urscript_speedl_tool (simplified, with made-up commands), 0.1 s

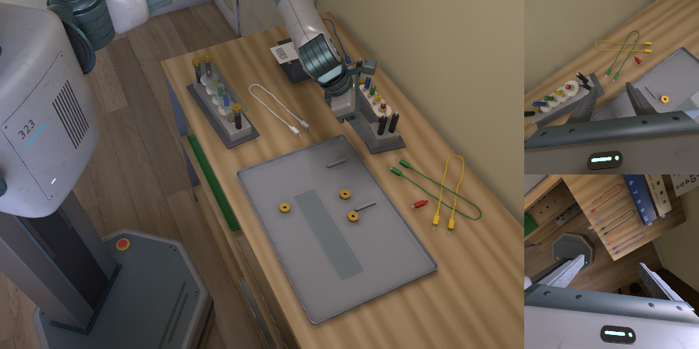R -312 561 39, 0 100 0, -26 0 -97, 128. L 248 870 772, 55 83 -5, -11 1 -99, 68. Base. Camera 1789, -2 80 59, 100 2 0

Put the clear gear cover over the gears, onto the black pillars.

right: speedl(in_tool([0.000, 0.000, 0.000, 0.00, 0.00, 0.00]), a=5)
right: rq_move(0)
left: speedl(in_tool([-0.058, 0.142, 0.033, -0.28, -0.33, 0.55]), a=5)
left: rq_move(119)
set_base([0.000, 0.000, 0.00])
